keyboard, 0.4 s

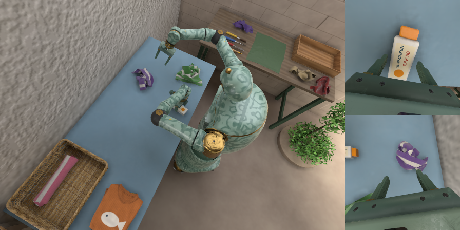R 28 928 874, -37 90 -24, -87 -25 42, 72. L 188 1114 606, 0 100 -1, 60 1 80, 78. Base. Camera 1148, 11 90 43, 99 -12 0

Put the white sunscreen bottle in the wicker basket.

L> f6
